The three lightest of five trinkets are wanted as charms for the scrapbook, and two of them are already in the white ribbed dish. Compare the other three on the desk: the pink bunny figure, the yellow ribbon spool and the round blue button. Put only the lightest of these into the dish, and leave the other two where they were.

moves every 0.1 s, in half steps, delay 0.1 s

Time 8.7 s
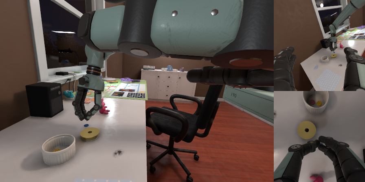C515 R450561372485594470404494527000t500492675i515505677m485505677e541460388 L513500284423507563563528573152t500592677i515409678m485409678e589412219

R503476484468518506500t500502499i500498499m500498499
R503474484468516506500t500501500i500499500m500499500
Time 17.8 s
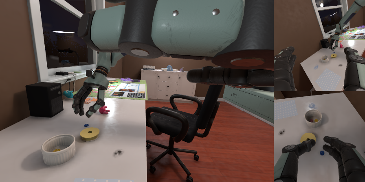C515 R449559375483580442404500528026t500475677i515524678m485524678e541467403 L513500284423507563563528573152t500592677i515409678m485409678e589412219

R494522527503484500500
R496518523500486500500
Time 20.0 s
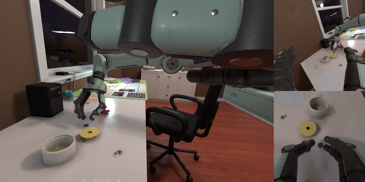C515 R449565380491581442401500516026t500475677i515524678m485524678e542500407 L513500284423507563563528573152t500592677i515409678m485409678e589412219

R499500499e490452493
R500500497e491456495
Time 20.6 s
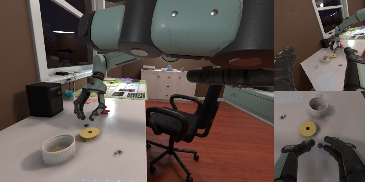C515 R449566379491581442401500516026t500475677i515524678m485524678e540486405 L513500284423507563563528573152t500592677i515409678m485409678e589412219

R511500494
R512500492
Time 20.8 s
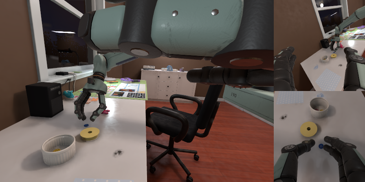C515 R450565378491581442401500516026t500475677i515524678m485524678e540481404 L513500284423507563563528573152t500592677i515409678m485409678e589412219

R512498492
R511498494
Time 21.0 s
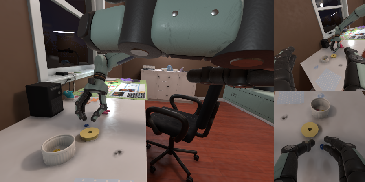C515 R451566377491581442401500516026t500475677i515524678m485524678e540477404 L513500284423507563563528573152t500592677i515409678m485409678e589412219

R507498498
R505500497
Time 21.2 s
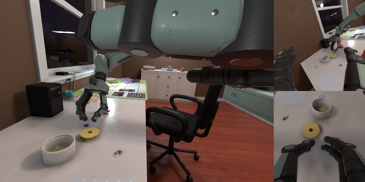C515 R452565376491581442401500516026t500475677i515524678m485524678e540475404 L513500284423507563563528573152t500592677i515409678m485409678e589412219

hold
hold
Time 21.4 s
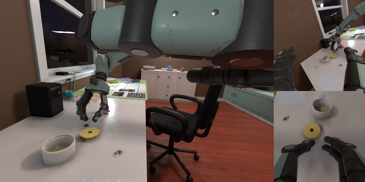C515 R453565376491581442401500516026t500475677i515524678m485524678e540474403 L513500284423507563563528573152t500592677i515409678m485409678e589412219

hold
R500504500
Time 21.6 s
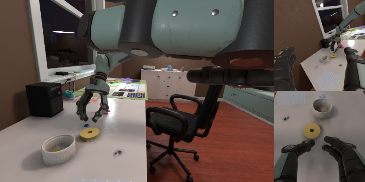C515 R453565376491581442401500516026t500475677i515524678m485524678e540474403 L513500284423507563563528573152t500592677i515409678m485409678e589412219

R500510500
R501514501
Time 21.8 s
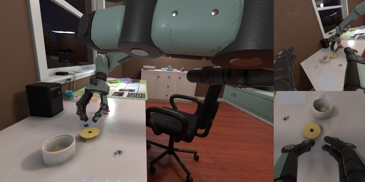C515 R453566376491581442401500516026t500475677i515524678m485524678e540475403 L513500284423507563563528573152t500592677i515409678m485409678e589412219

R499518501
R500518500
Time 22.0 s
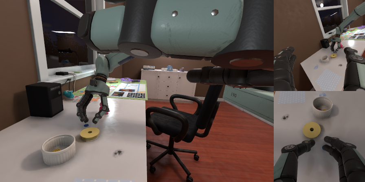C515 R453568376491581442401500516026t500475677i515524678m485524678e540477404 L513500284423507563563528573152t500592677i515409678m485409678e589412219

R500516500
R500510500
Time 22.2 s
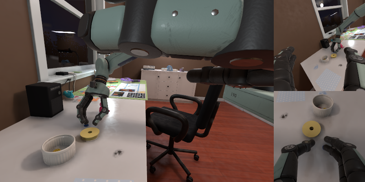C515 R453570376491581442401500516026t500475677i515524678m485523678e540479404 L513500284423507563563528573152t500592677i515409678m485409678e589412219

R501508501
R501508501
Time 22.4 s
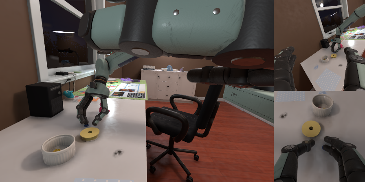C515 R452570376490581442401499516026t500475677i515524678m485523677e540479404 L513500284423507563563528573152t500592677i515409678m485409678e589412219

Rm500502501
hold
Rm500503501
hold
R510508504
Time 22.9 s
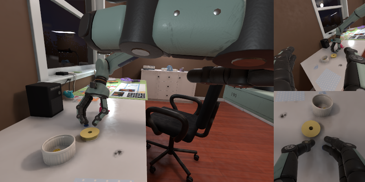C515 R452570376490581442401499516026t500475677i515524678m485523677e540479404 L513500284423507563563528573152t500592677i515409678m485409678e589412219

R519508506m500504502
R529508510
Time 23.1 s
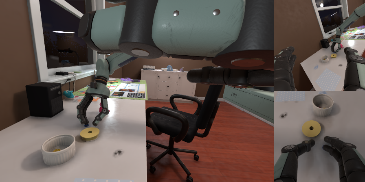C515 R454570377490581442401499516027t500475677i515524678m485525678e540476404 L513500284423507563563528573152t500592677i515409678m485409678e589412219

R534506509
R533506508
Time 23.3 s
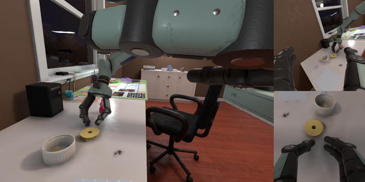C515 R457570378490581442401499516028t500475677i515524678m485527679e540470405 L513500284423507563563528573152t500592677i515409678m485409678e589412219

R523502504m500499501
R511494502504500496500m500498500
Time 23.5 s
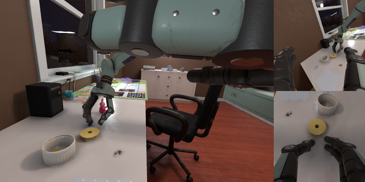C515 R459570378490581442401499516028t500475677i515524678m485527679e541467406 L513500284423507563563528573152t500592677i515409678m485409678e589412219

R503488500510500495500m500497500
R496484499520500496500m500497499
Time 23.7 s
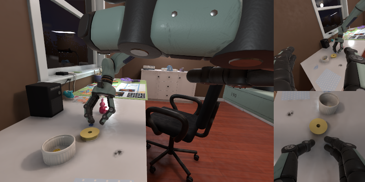C515 R460569378491583444401500516027t500475677i515524678m485526679e541465404 L513500284423507563563528573152t500592677i515409678m485409678e589412219

R492488500529500494500m500498499
R489492501535500494500
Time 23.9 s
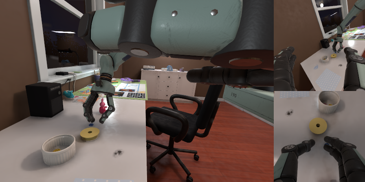C515 R459567379492588453401500516026t500475677i515524678m485524679e541463399 L513500284423507563563528573152t500592677i515409678m485409678e589412219

R487496499538500494500
R487496499539500495500
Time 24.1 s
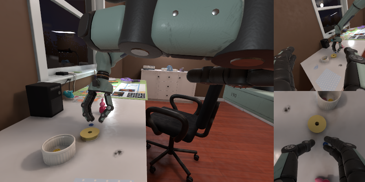C515 R458567379495594465401500516026t500475677i515524678m485524678e541463392 L513500284423507563563528573152t500592677i515409678m485409678e589412219

R490498499541500494500
R489500501538500494500
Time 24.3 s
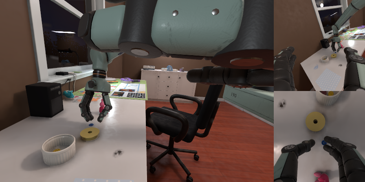C515 R457567380497598479401500516026t500475677i515524678m485524678e540465385 L513500284423507563563528573152t500592677i515409678m485409678e589412219

R489500501537500495500
R492500500528500496500
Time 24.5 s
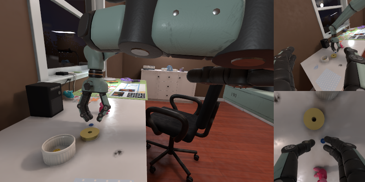C515 R455567380499600492401500516026t500475677i515524678m485524678e540469380 L513500284423507563563528573152t500592677i515409678m485409678e589412219

R496500499518500498500
hold
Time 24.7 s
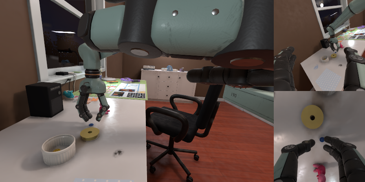C515 R455567380500600499401500516026t500475677i515524678m485524678e540472378 L513500284423507563563528573152t500592677i515409678m485409678e589412219

R500500500
hold
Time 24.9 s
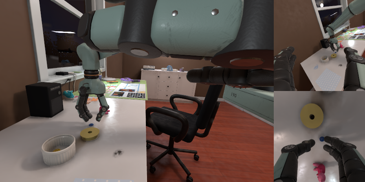C515 R455567380500600500401500516026t500475677i515524678m485524678e540473377 L513500284423507563563528573152t500592677i515409678m485409678e589412219

hold
R499506499
R496512499
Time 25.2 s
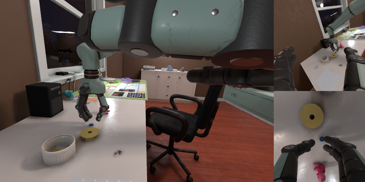C515 R455567380500600500401500516026t500475677i515524678m485524678e540473378 L513500284423507563563528573152t500592677i515409678m485409678e589412219

R493518499
R493520502
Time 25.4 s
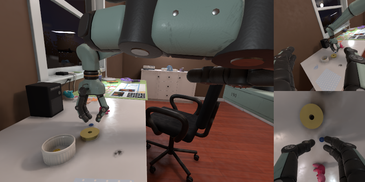C515 R454568380500600500401500516026t500475677i515524678m485524678e540477379 L513500284423507563563528573152t500592677i515409678m485409678e589412219

R497522500
R499518501
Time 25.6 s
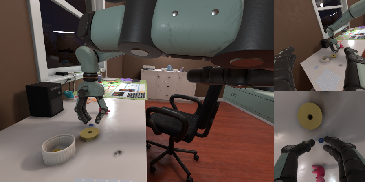C515 R454571380500600500401500516026t500475677i515524678m485524678e540480380 L513500284423507563563528573152t500592677i515409678m485409678e589412219

R500514500
R499506499
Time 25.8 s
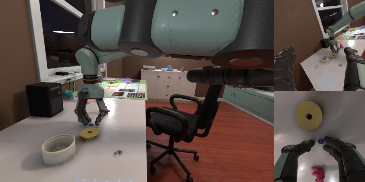C515 R454573380500600500401500516026t500475677i515524678m485524678e540481380 L513500284423507563563528573152t500592677i515409678m485409678e589412219

hold
hold
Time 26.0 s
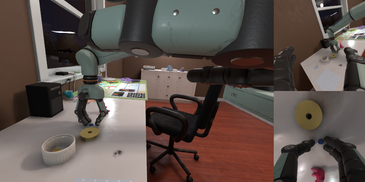C515 R453573380500600500401500516026t500475677i515524678m485524678e540482380 L513500284423507563563528573152t500592677i515409678m485409678e589412219

R500504500t500502500i500498500m500498500
Rt500505500i500495500m500495500
hold
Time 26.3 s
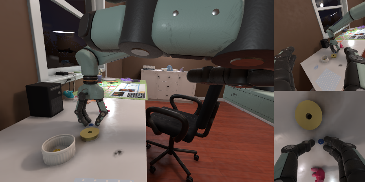C515 R454573380500600500401500516025t500475677i515523678m485523678e540482380 L513500284423507563563528573152t500592677i515409678m485409678e589412219

Rt500505500i500495500m500495500
Rt500505500i500495500m500495500
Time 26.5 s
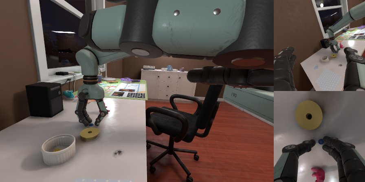C515 R454573380500600500401500516019t500478677i515520678m485519678e540482380 L513500284423507563563528573152t500592677i515409678m485409678e589412219

Rt500506500i500495500m500495500
Rt500506500i500495500m500495500
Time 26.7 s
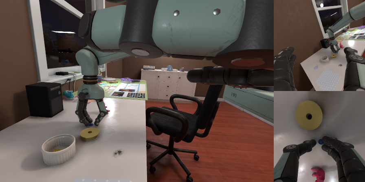C515 R454573380500600500401500516014t500480677i515517678m485517678e540482380 L513500284423507563563528573152t500592677i515409678m485409678e589412219

Rt500506500i500495500m500495500
Rt500506500i500495500m500495500
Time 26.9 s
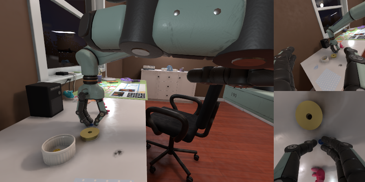C515 R454573380500600500401500516008t500483677i515514678m485514678e540482380 L513500284423507563563528573152t500592677i515409678m485409678e589412219

Rt500506500i500495500m500495500
Rt500506500i500495500m500495500
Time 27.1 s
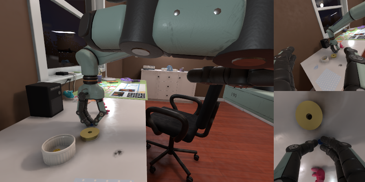C515 R454573380500600500401500516002t500486677i515511678m485511678e540482380 L513500284423507563563528573152t500592677i515409678m485409678e589412219

R497502500t500503499i500498499m500498499
R499500501t500505497i500496498m500496498
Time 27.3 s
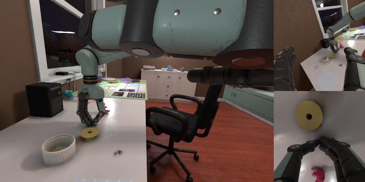C515 R454572380500600500401500516000t500489677i515509679m485509679e540482380 L513500284423507563563528573152t500592677i515409678m485409678e589412219

R500492500t500507496i500494497m500494497
R500484500t500507496i500494497m500494497
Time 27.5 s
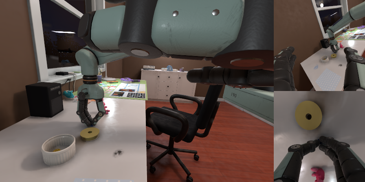C515 R454572380500600500401500516000t500490676i515508678m485508678e540481380 L513500284423507563563528573152t500592677i515409678m485409678e589412219

R498476496496500502500
R500476494489504503500
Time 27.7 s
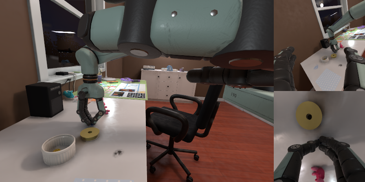C515 R453570380500600500401500516000t500490676i515508678m485508678e540478379 L513500284423507563563528573152t500592677i515409678m485409678e589412219

R500474492481510507500t500507497
R499472489475512507500
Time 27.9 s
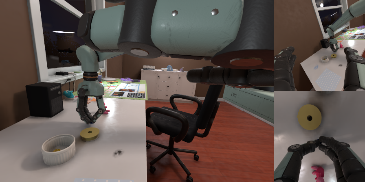C515 R453568379498600494402499518000t500490676i515508678m485508677e540471380 L513500284423507563563528573152t500592677i515409678m485409678e589412219

R499472483471514509500
R498474482469514510500e508440524
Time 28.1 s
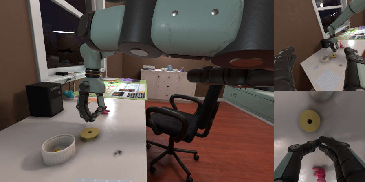C515 R453565377495599485403498523000t500490676i515508677m485508677e541465382 L513500284423507563563528573152t500592677i515409678m485409678e589412219

R499474483467514510500e509446529
R499474483467514510500e509452538
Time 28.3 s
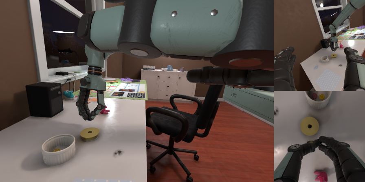C515 R453562375490596474404497528000t500490676i515508677m485508677e541459385 L513500284423507563563528573152t500592677i515409678m485409678e589412219

R498474485467516510500
R498474485467516510500
